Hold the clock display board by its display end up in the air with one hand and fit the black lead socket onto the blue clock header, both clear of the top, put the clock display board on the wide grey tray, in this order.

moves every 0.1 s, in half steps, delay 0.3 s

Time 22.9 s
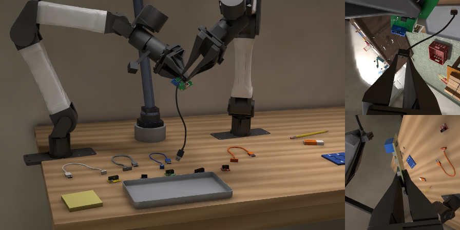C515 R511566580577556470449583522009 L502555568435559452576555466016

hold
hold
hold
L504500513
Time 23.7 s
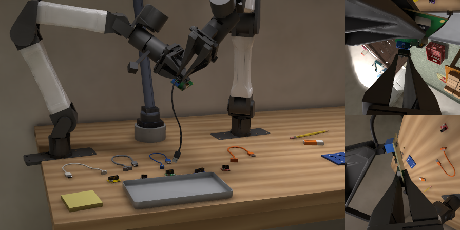C515 R511566580577556470449583522009 L501556570437561452578553466016

hold
hold
hold
hold
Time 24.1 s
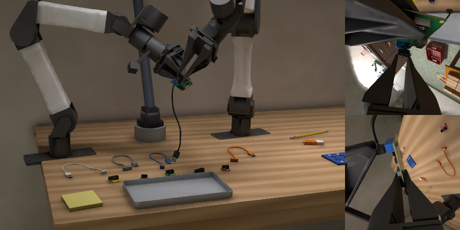C515 R511566580577556470449583522009 L501556570437561452578553466016

hold
hold
hold
hold
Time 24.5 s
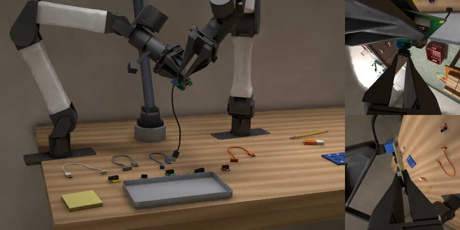C515 R511566580577556470449583522009 L501556570437561452578553466016

hold
hold
hold
L495492493496498499500
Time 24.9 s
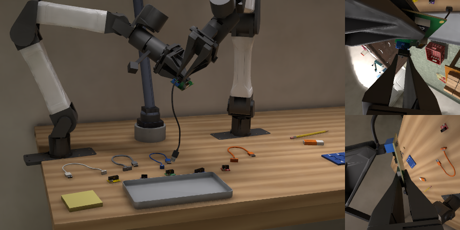C515 R511566580577556470449583522009 L501556570437561452578553466016

L487488480492498499500
L488486484490498501500
L489484490
L493490495
L494496499
L493500503
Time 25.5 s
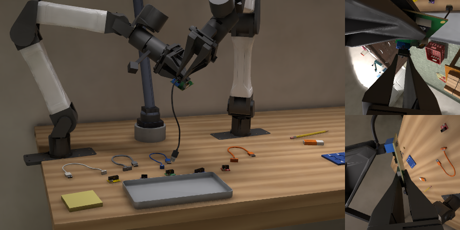C515 R511566580577556470449583522009 L501555570438561451578552465016

hold
L497496506
L497492506
hold
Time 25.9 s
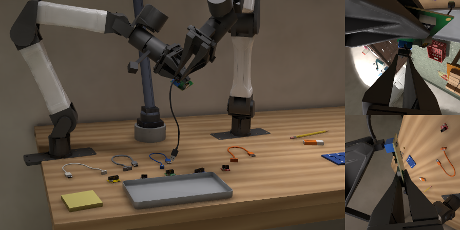C515 R511566580577556470449583523009 L500556569438560450578551464016

hold
hold
hold
hold
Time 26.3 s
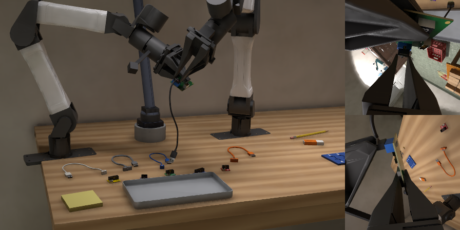C515 R511566580577556470449583523009 L500556569438560450578551464016

hold
hold
R510482497499502492500 L497494508498500500500
R512470490495506489500 L497506522506502499500
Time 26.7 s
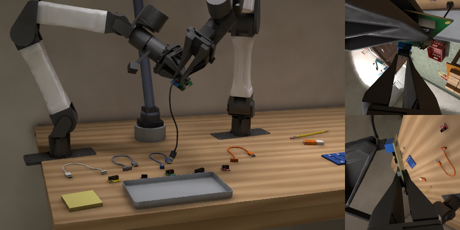C515 R511566580577556470449583523009 L500556569438560450578551464016

R511460479492510487500 L497516536514506498500
R508458473490512486500 L495520546518506499500
R505456468488514488500 L496522554521508497500
R506454471488514486500 L496524556523508497500
R508450471 L496526556
R515442478488508482500 L497528548
R523432483489504476500 L496532542521506495500
R530416488488502470500 L494542544523506493500
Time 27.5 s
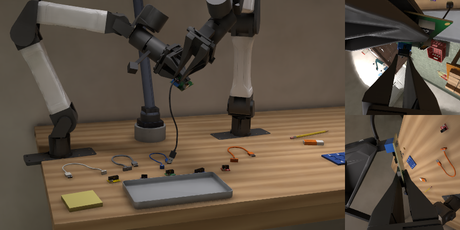C515 R511566579577556469449583523009 L500556570437560450578552464016

R538400489487500464500 L492552543525508492500
R540396490485500462500
L491552545
hold
R538398487485500464500
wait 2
R545352482479500447500 L491580565540510488500
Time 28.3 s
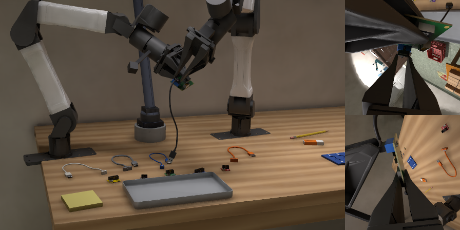C515 R511566579577556469450583524009 L499556570437560450578552465016

R550314479473502434500 L490602581553514483500
R550304477471502431500 L492608586557514484500
R550304477
hold
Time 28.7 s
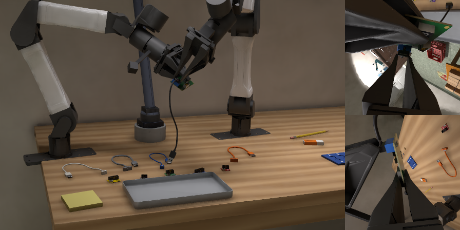C515 R512566579577555469450583525009 L499557571437560451578552465016

R548314479473502435500 L493600578551512483500
R542360486479500450500 L494574556536508487500
R535408493484498467500 L498544530519504493500
R527442496491498480500 L500522514509502495500
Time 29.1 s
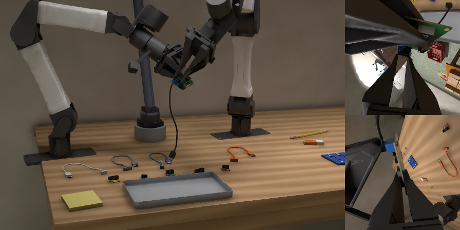C515 R512566579578555469451583525009 L499557571437561451578552465016

R521468497495498489500 L501506504500500498500
R519474497497498492500 L500502502500500500500
L499502504500500500500
R518474499
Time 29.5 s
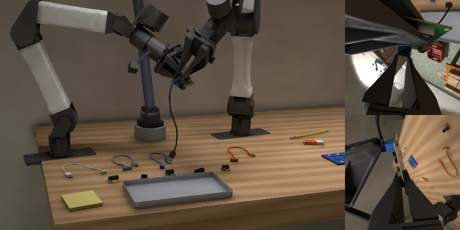C515 R512565579578555469450584523009 L500557570438561450578551465016

hold
L499502504500500500500
R511472495499500490500 L502498502498500502500
R505472493499502490500 L504492501496498501528
L504490501
L504490503495498503500
hold
L501490504
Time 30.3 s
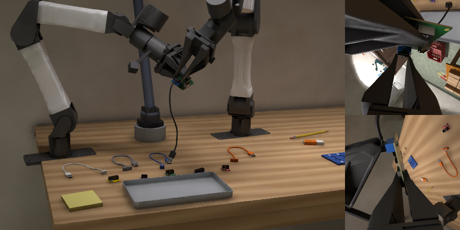C515 R512566579577555469450583523009 L500557570438561450579551465044

L500492512500502502500
R507472495501502490500 L497488524503508507500
R512470500504500488500 L493458549509522520500
R519466507508496483500 L494428572521532535500
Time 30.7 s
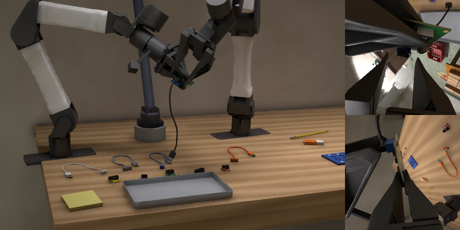C515 R512566579577555469450583523009 L500557570438560450578551465044

R533466521518486474500 L521434562543526551500
R547462535530478462500 L553452538566512560500
R561440543540470443500 L574486517588494559500
R568418548549464426500 L582518506611480554500
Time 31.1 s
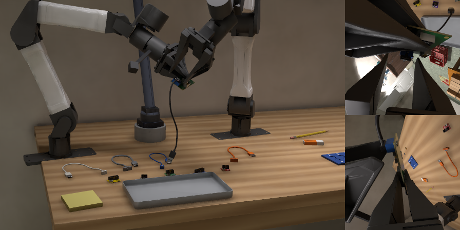C515 R512565579578555470450584524009 L500554574431558457572559463044

R570398544555462413500 L582514506618468551500
R571382540558462403500 L583486514612456550500
R566388532557462401500 L584460534600446549500
R559404525554464407500 L583450552588438547500
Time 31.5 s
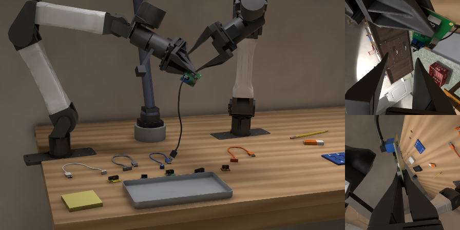C515 R520560583592539489468588536009 L515553573419551472554584497044

R550432519546470420500 L576460561571438542500
R546460515535474436500 L565468566551442536500
R539482512527480453500 L547468555531454527500
R527490506 L531476537514466518500
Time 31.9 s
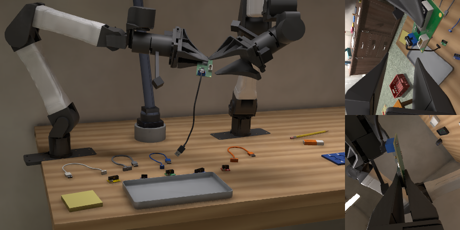C515 R527553584600506503493584553009 L527551574418548470534584541044

R514484502512490475500 L518484519506480513500
hold
hold
hold
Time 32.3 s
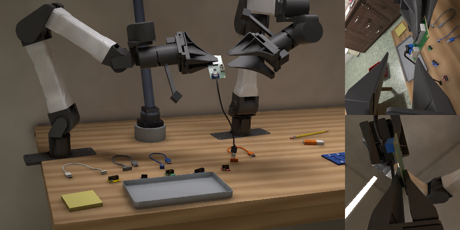C515 R534554585599489511502577564009 L536548583421546459513578561044

R500496502
R500500500501498496500
hold
hold
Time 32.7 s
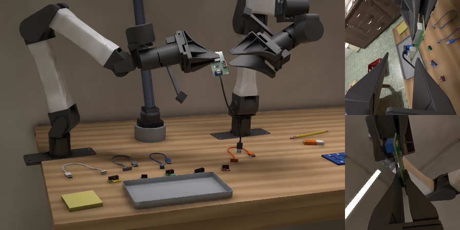C515 R534551585598482512505576565009 L536548583421545457511577562044

hold
hold
hold
hold
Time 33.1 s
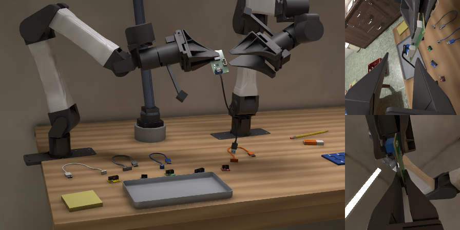C515 R534550585597481513506576565009 L536548583421545457510577562044

hold
hold
hold
hold
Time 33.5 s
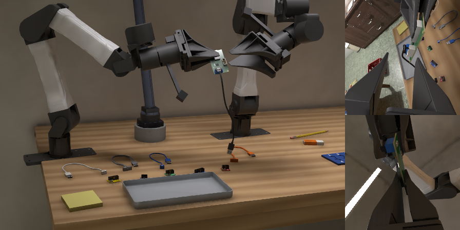C515 R534550585597481513506576565009 L536548583421545457510577562044

hold
hold
hold
hold
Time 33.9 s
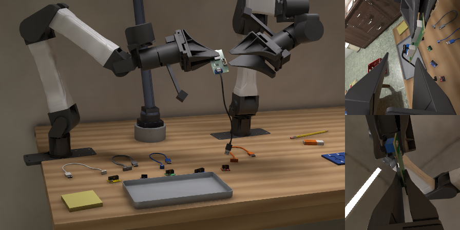C515 R534550585597481513506576565009 L536548583421545457510577562044

hold
hold
hold
hold
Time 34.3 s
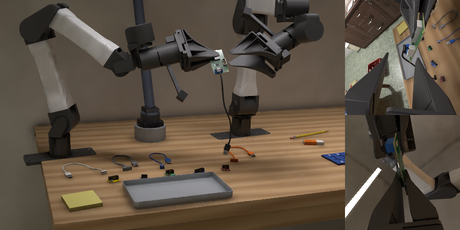C515 R534550585597481513506576565009 L536548583421545457510577562044

hold
hold
hold
hold
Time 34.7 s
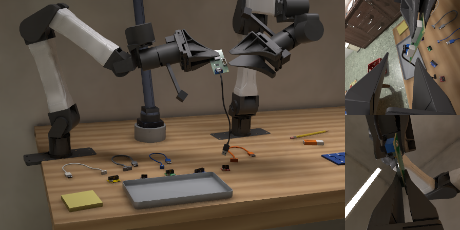C515 R534550585597481513506576565009 L536548583421545457510577562044

hold
hold
hold
hold
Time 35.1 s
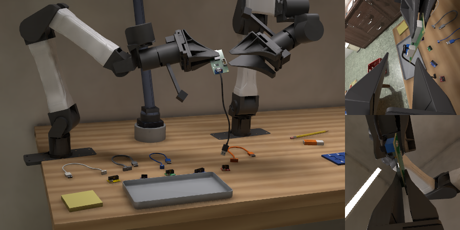C515 R534550585597481513506576565009 L536548583421545457510577562044

hold
hold
hold
hold
